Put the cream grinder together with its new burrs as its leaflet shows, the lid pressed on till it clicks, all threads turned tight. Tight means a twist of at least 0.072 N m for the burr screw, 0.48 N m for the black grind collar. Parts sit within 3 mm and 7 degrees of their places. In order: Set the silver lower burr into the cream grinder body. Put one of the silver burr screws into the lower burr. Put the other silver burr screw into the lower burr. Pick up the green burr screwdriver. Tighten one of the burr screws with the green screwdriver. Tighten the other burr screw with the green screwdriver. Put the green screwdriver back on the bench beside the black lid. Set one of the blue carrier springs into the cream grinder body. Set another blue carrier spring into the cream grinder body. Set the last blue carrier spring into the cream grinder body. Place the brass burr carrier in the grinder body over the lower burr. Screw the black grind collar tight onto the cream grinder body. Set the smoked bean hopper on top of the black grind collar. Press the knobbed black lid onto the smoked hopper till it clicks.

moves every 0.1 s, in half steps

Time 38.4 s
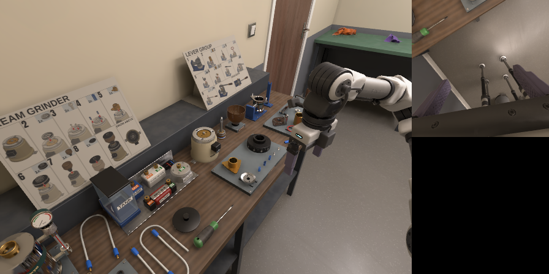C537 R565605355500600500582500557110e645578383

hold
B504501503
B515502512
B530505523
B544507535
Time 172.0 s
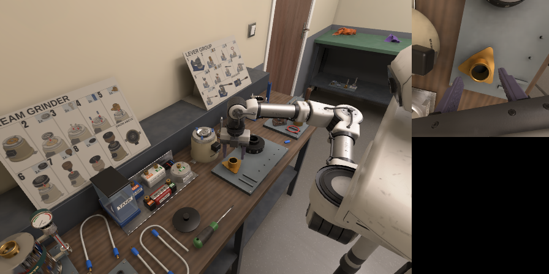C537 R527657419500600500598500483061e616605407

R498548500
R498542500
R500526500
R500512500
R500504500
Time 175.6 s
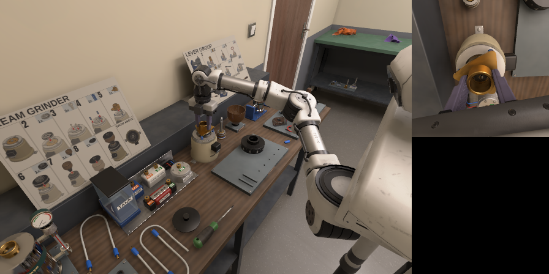C537 R496637447500600500587500450041e579594413

R500512498
hold
R500500500
hold
hold
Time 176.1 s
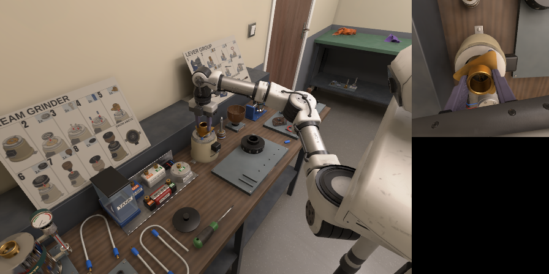C537 R496638447500600500586500450041e579595413

R500500500500498500513
R500502500
hold
hold
hold
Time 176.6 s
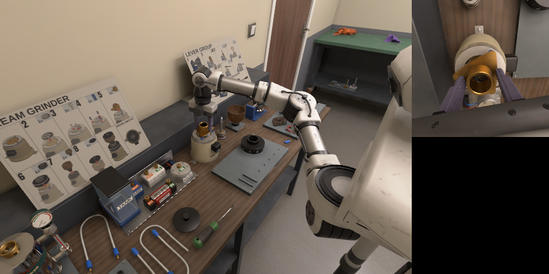C537 R496638447500600500587500451054e579595413

hold
hold
R500486500
R500466500500500500522
R508452502500496500500
R524452503500488500500
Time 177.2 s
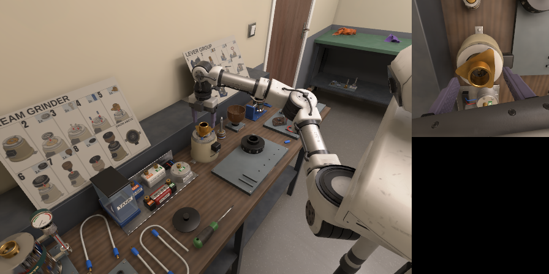C537 R497632447500600500588500452076e579593413

R544466505500478500500
R562484506500470500500
R570500508498464500500
R574512509498462500500
R572518506500462500500
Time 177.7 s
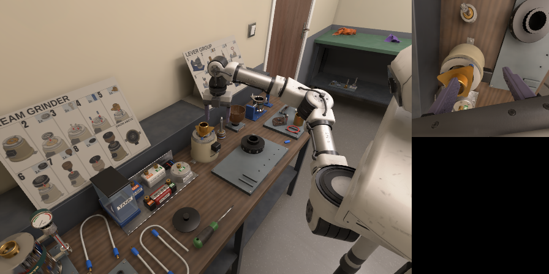C537 R513630449500600499598500479076e591593412

R574522507500462500500
R574524509500462500500
R574526509500462500500
R572530506500460500500e563512482
R574534507500462500500e562498476
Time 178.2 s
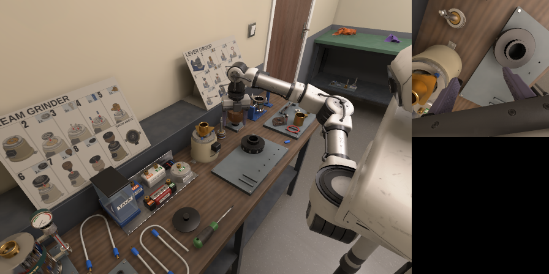C537 R529636451499600500600501509076e608598409

R574536509500462500500e560504475
R574540509500462500500e555516478
R572546508498462500500e553528480
R572552506500462500500e553538480
R560552506500468500500e544538482
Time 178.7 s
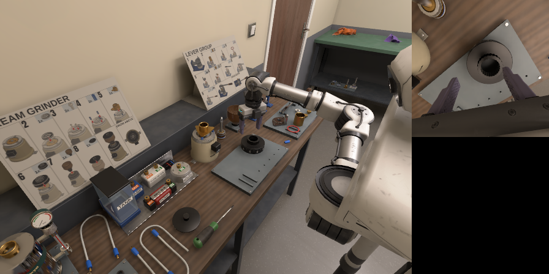C537 R548646453500600500591500541076e622602403

R540548504500478500500
R520534502
R508516500500496498500
R502502500
R500500500500500500500
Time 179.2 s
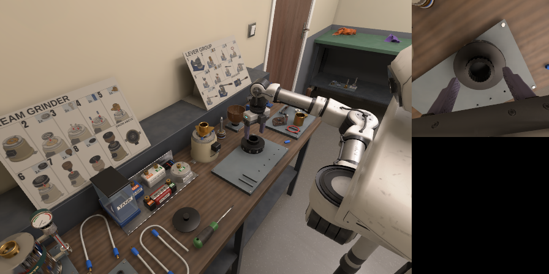C537 R553653453500600500587500550076e626606401

hold
R498504500
R498516500
R498532500
R500540498
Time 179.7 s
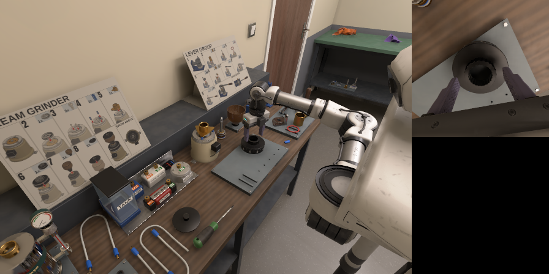C537 R553658453500600500587500550076e627608401

R500534500
R500520500
R500510500
R500504500
hold
R500500500500500500460
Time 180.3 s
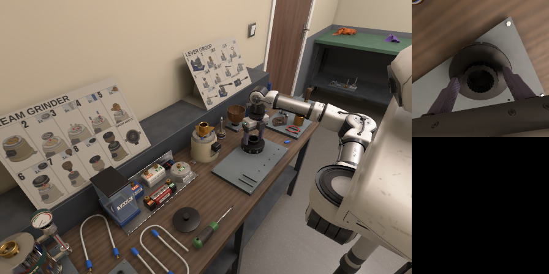C537 R553662453500600500587500550076e627611401

R500500500500500500460
R500500500500500500460
R500500500500500500460
R500500500500500500460
R500500500500500500490
R500500500500500500490
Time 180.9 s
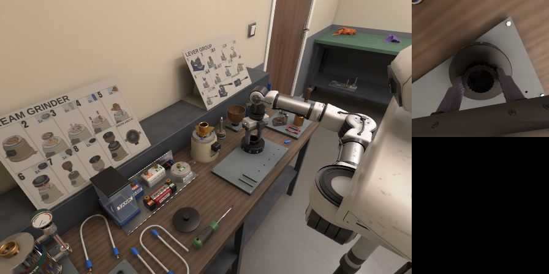C537 R553662453500600500587500550057e627611401

R500486500500500500490
R498462500
R488430500500498500500
R474408497500496500500
R454400495500492500500
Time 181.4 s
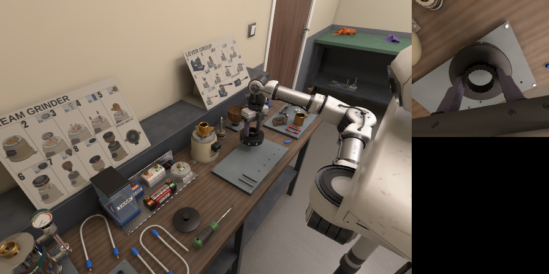C537 R551650453500600500586500551056e625605402

R438404494500488500500
R422414493500486500500
R412424493500484500500
R404432491500484500500
R400440490500482500500
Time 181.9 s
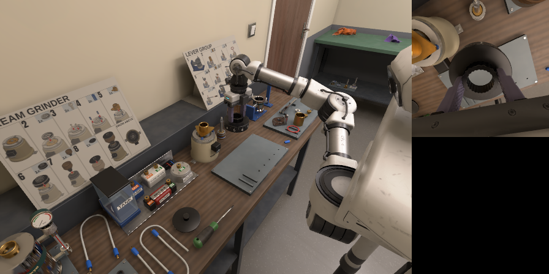C537 R529627451500600499579500562056e608594408

R396450489500482500500
R392458489500482500500
R390468488502482500500
R390478488502480502500
R410496492500484502500
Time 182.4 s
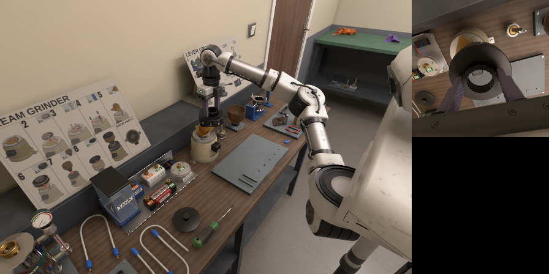C537 R502619447500600499567501574056e583589411

R436512493500488500500
R468518498
hold
R498502500
hold
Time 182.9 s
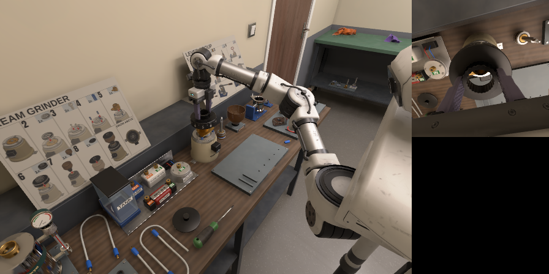C537 R496621447500600499565501576056e575590412

R500500500
R502502500
R502518500
R500534500
R500546500
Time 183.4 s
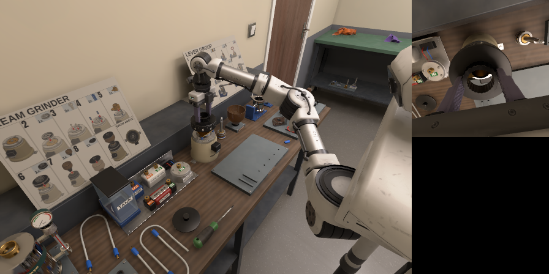C537 R496625447500600499565500576056e576591412

R500548500500500502500
R500542500
R500534500
R500528498
R500524498
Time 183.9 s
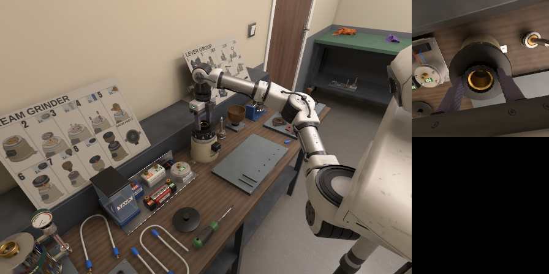C537 R496635447499600499565501576056e578596414

R500514500
hold
hold
R500502502500548500500
R500502502500596500500
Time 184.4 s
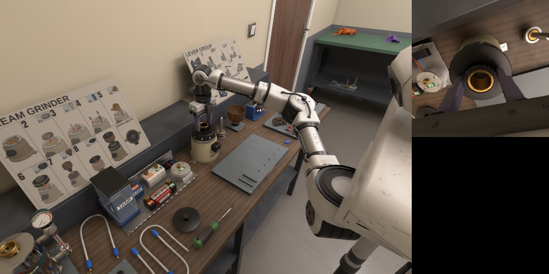C537 R496636447499600500578501562056e579597414

R500502502500624498500
R500502502500626498500
R500502502500626498500
R500502502500626498500e500474492
R500502502500626498500
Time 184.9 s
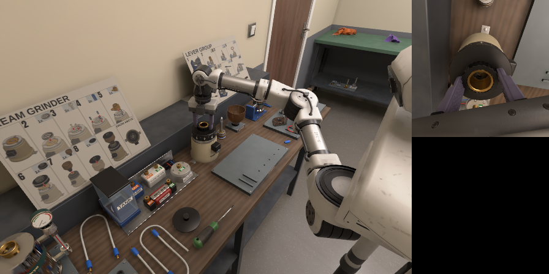C537 R496636447499600500592501461056e579593413

R502502502500626498500
R500502502498626498500
R500502502498626498500
R500500502498626498500
R500500502498626498500e495492497
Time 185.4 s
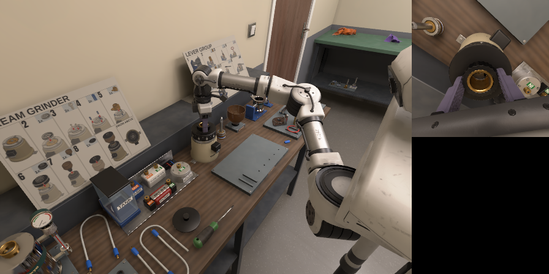C537 R496637447499600501509501400056e579587411

R500500502498626498500
R500500502498626498500e495494497
R500500502498626498500e496504501
R500500502498626500500
R500500502500626500500e498496498
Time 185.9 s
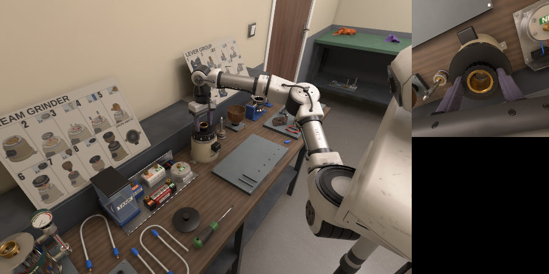C537 R496637447500600500423500436056e578586410

R500500502500626500500e500506502
R500500502500626500500
R502500502500624500500e500496500
R502500502500624498500e500504502
R502500502500626498500
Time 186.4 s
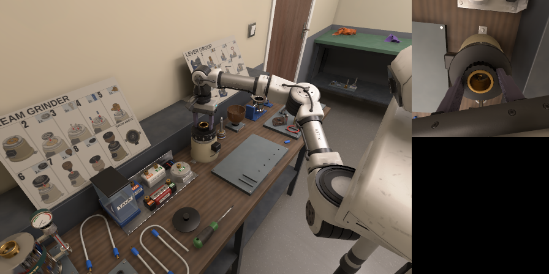C537 R496637446500600499412500547056e579586410

R502500502500626498500e500504502
R502500502500626498500e500506502
R502500502498626498500
R502500502498618498500
R502500502498578498500
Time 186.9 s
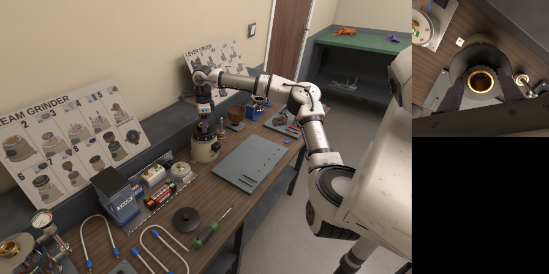C537 R496637447499600500496500600056e579586410

hold
hold
hold
R502502502498500500511
hold
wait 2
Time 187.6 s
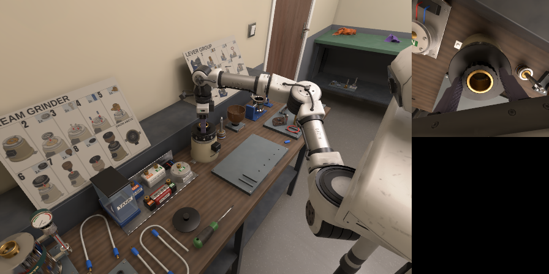C537 R496637447499600500503500600068e579585410

hold
hold
R500498498500474500500
R500498500500430500500
R500498500500394500500
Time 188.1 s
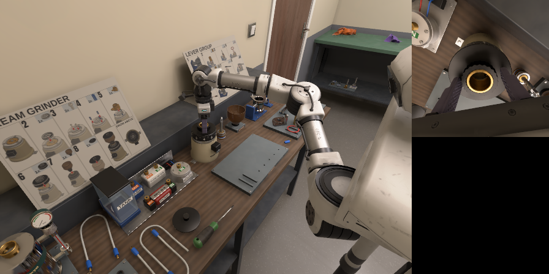C537 R496637447500600499482501598067e579586410

R498498500500380500500
R500500500500378500500
R500500500500376502500
R500500500500376502500
R500500500500378502500
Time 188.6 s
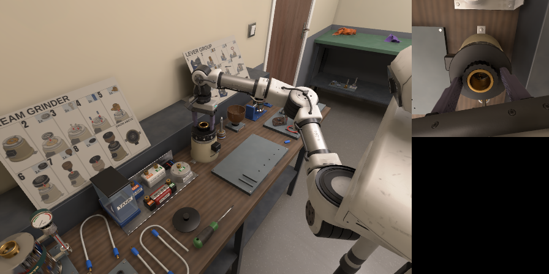C537 R496637447500600499410500543067e579591412

R500500500500378500500
R500500500500378500500
R498500500500376502500
R500500500500378502500
R500500500500378502500
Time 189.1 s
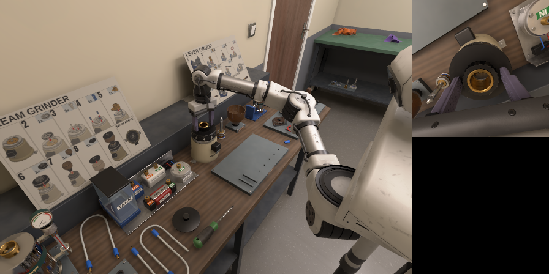C537 R496637447500600499424500435067e578595413

R500500500500378502500
R500500500500376500500
R500500500502376500500
R498500500500378502500
R500500500500378502500e504496499
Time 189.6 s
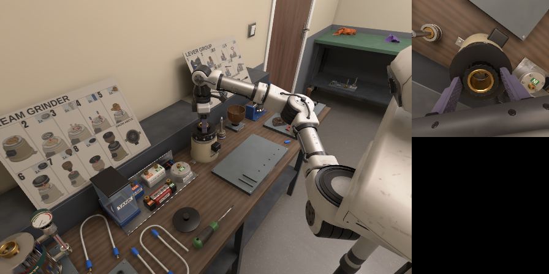C537 R496637447500600500520500402067e578598414

R500500500500378500500
R500500500500376500500
R500502500500378500500
R500500500500378502500e500504502
R500500498500378502500e505488497
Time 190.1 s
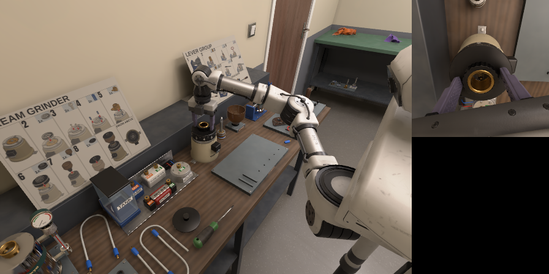C537 R496637447499600500595501469067e578599414

R500498500500376500500
R500500500500376500500
R500500500500378500500
R500502500500404500460
R500500500500448500460
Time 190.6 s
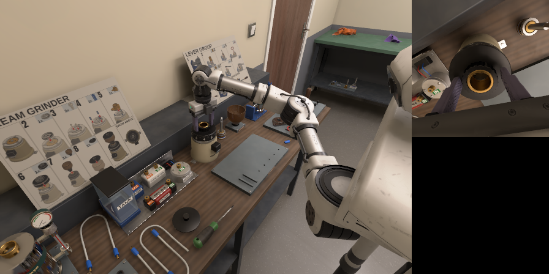C537 R496637447499600500581501559067e578599414

R500500500500484500460
hold
R500500500500500500460
R500500500500500500490
R500500500500526500490
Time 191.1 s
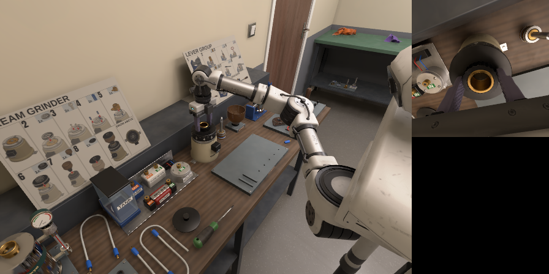C537 R496637447499600500572501569056e578600415

R500502500500572500490
R500502500500608500500
R500502500500622500500
R500502500500624498500
R500502500498624498500
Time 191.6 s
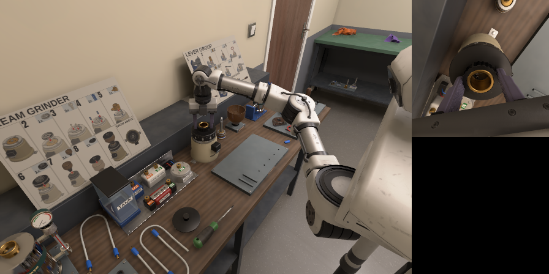C537 R496637447499600500600501493056e579597414

R500502500498624498500
R500502500500624498500
R500502502500624498500
R500502502498624498500
R500502502498624498500
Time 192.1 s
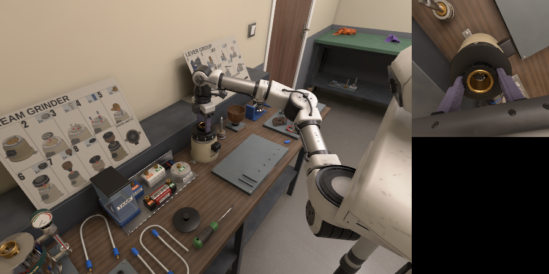C537 R496637447499600500551501414056e579593413

R500502502498624498500
R500502502498624498500
R500502502498624498500
R500502502498624500500
R500502502500624500500
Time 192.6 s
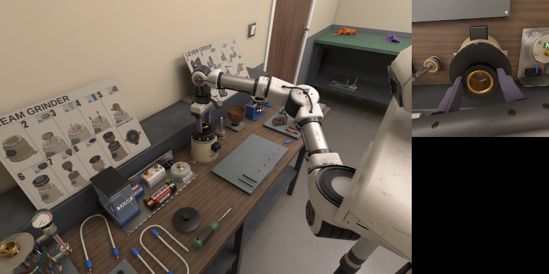C537 R496637446500600500441500419056e579588411

R500502502500624500500e498494498
R500502502500624500500
R500502502500624500500e498496500
R500502502500624498500e500506502
R502502502500624498500
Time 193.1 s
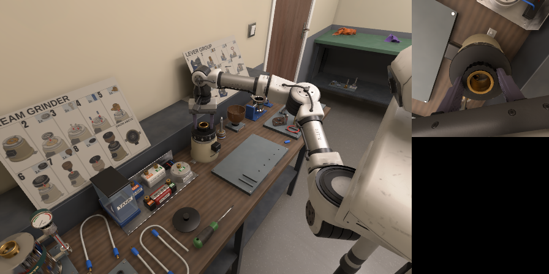C537 R496637446500600500401500513056e579587411

R502502502500626498500e498500500
R502502502500626498500e500504502
R502502502498624498500
R502502502498624498500
R502502502498624498500
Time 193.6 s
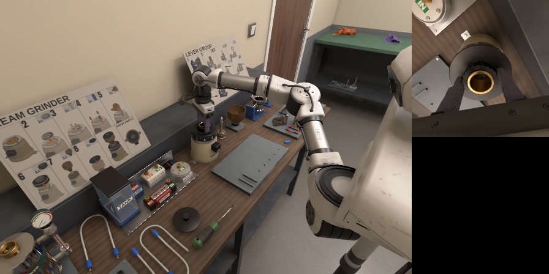C537 R496637446499600500463500593056e579586410

R502502502498598498500
R502502502498554498500
hold
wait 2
R502502502498500500512
hold
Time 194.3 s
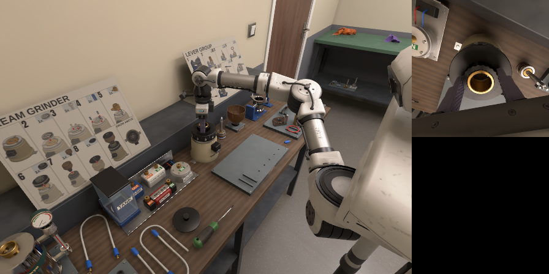C537 R496637447499600500508500600056e579583409

hold
hold
hold
hold
R500498498500474500500
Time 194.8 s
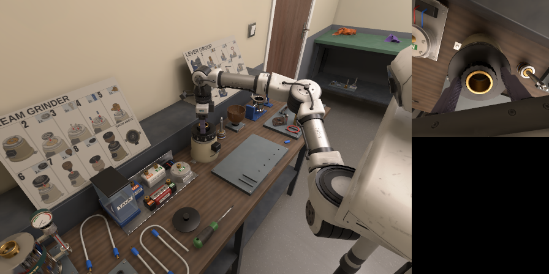C537 R496637447499600499508501600068e578583409

R500498498500428500500
R500498500500392500500
R500498500500380500500
R500500500500378500500
R500500500500378502500
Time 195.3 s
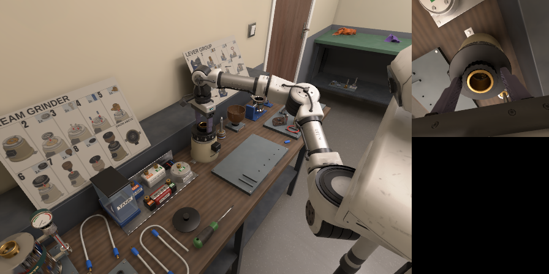C537 R496637447500600499432501573068e579587411

R500502500500378502500
R500500500500378500500
R498500500500376500500
R498500500500376500500
R500500500500378502500
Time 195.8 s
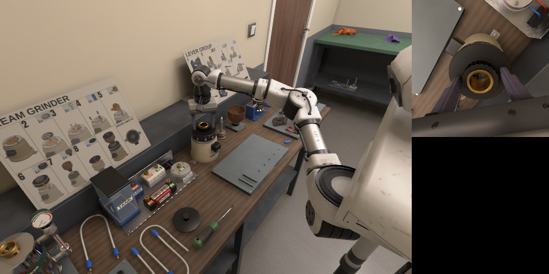C537 R496637447500600499403500476068e578592413

R500500500500378502500
R500500500500378502500
R500502500500376500500
R500500500500376500500
R500500500500378502500
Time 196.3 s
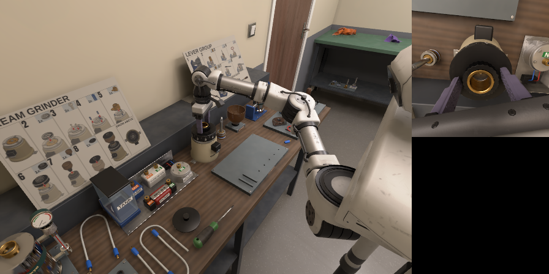C537 R496637447500600500473500404068e578596414

R500500500500378502500
R500500500500378502500
R500500500500376500500e500500500
R500500500500378500500
R500500500500378500500
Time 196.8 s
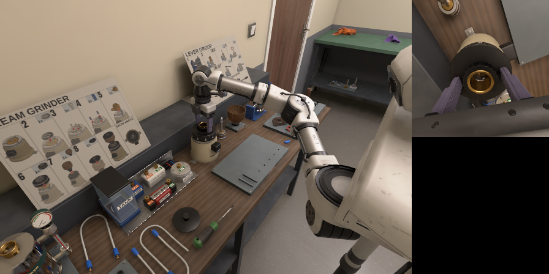C537 R496637447500600500570500429068e578598414

R500500500500378502500
R500502500500376502500
R500500500500376500500e498490498
R500500500500378500500e499482496
R500498500500378500500
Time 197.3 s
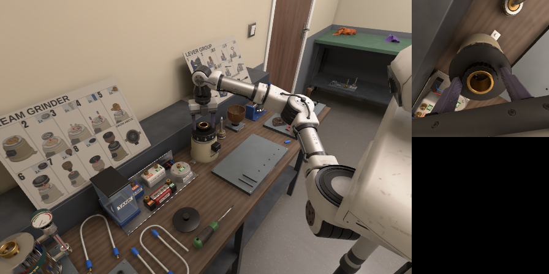C537 R496637447500600500596500526068e578598414

R500500500500402502460
R500500500500448500460
R500500500500484500460
R500500500500498500460
R500500500500500500490
